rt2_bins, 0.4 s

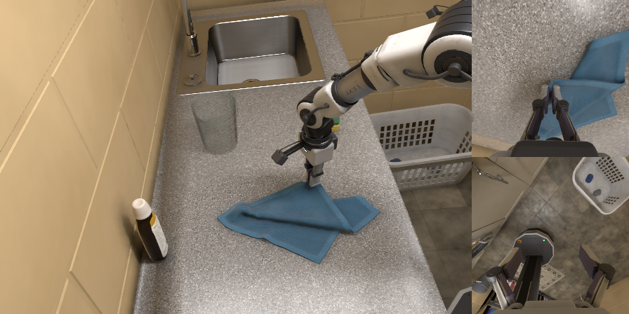R 563 -251 98, 0 0 -100, 0 -100 0, 96. L 623 343 55, 5 0 -100, -92 39 -5, 5. Camera 216 907 803, 56 -46 -69, -71 -69 -11

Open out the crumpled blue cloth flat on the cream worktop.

0 128 127 128 128 128 128 0 200 105 131 121 108 201 240
